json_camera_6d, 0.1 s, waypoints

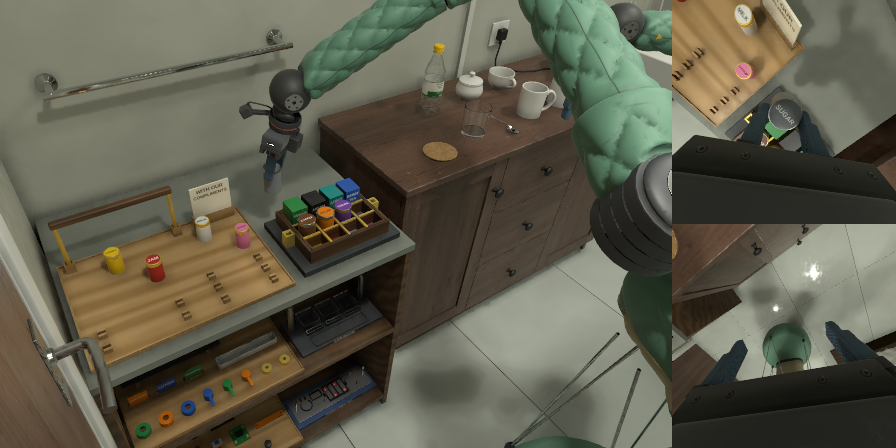R 610 -273 1264, -3 76 64, 96 -15 22, 110. L -143 -127 1205, -25 69 68, 34 -60 73, 41. Base. Camera 1609, 3 -76 -65
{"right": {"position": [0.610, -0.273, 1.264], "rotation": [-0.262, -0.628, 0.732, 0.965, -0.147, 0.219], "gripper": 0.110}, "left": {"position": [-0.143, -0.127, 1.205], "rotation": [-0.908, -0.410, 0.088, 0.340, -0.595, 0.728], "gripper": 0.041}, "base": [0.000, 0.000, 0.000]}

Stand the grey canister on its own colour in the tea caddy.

{"right": {"position": [0.609, -0.273, 1.264], "rotation": [-0.262, -0.630, 0.731, 0.965, -0.147, 0.219], "gripper": 0.110}, "left": {"position": [-0.043, -0.132, 1.215], "rotation": [-0.904, -0.416, 0.094, 0.348, -0.592, 0.727], "gripper": 0.034}, "base": [0.000, 0.000, 0.001]}
